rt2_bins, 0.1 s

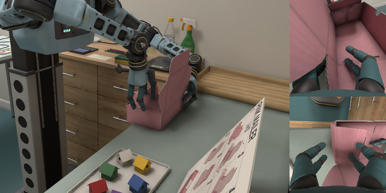R 456 -43 902, 5 25 -97, -6 97 25, 71, tips 19 -37 131, 19 51 128, -19 37 131, -19 -37 131. L 508 166 836, 9 -87 -49, -97 3 -24, 37, tips 19 27 131, 19 -27 131, -19 -27 131, -19 26 131. Base. Camera 903 -867 1313, -44 81 -39, 87 49 5

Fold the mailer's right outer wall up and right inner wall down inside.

0 128 131 125 120 128 128 96 128 128 128 128 126 129 128 128 128 128 128 128 128 128 128 128 128 128 204 128 128 128 128 128 128 128 128 128 128 128 128 128 128 128
